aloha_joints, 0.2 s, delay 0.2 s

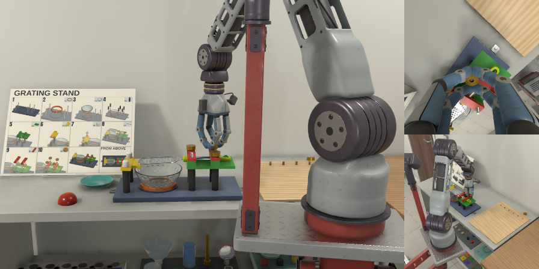R joints -41 23 116 0 41 170, 630 316 974, -1 0 -100, -63 -78 0, 0, tips 19 -6 146, 18 6 146, -18 6 145, -18 -6 145. Torso joints 428. Base. Camera -589 170 1281, 96 14 -22, 15 -99 0
[-0.722, 0.395, 2.033, 0.008, 0.716, 2.967, 0.00, 0.019, -0.006, 0.146, 0.018, 0.006, 0.146, -0.018, 0.006, 0.145, -0.018, -0.006, 0.145, 0.428, 0.000, 0.000, 0.000]

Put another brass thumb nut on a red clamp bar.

[-0.723, 0.396, 2.033, 0.005, 0.713, 2.236, 0.13, 0.018, -0.016, 0.146, 0.018, 0.016, 0.146, -0.018, 0.018, 0.147, -0.018, -0.016, 0.146, 0.428, 0.000, 0.000, 0.000]
